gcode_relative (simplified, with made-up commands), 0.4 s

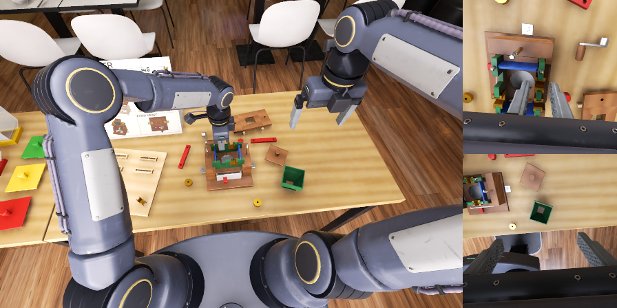R 366 -256 332, 0 0 -100, 0 -100 0, 110. L 476 -21 126, 0 -1 -100, 100 0 0, 29. Base. Camera 42 -9 733, 53 -6 -84, -11 -99 0

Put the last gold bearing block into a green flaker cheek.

T1 G91 G1 X-0.3 Y-0.1 Z0.1
T2 G91 G1 X-20.7 Y42.4 Z43.4 A0.0 B0.0 C-5.8 S29.3
